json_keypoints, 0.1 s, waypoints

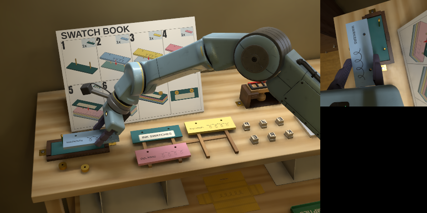R 530 567 76, 1 63 -77, 100 -1 1, 51. Base. Camera -271 570 763, 77 -17 -62, -22 -98 0
{"arm": {"points": [528.4, 491.3, 169.1, 494.6, 567.7, 76.0, 565.4, 566.8, 76.5]}, "base": [0.0, 0.0, 0.000]}

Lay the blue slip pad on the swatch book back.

{"arm": {"points": [528.6, 490.8, 169.3, 500.2, 567.2, 76.3, 560.1, 566.5, 76.7]}, "base": [0.0, 43.4, 0.000]}
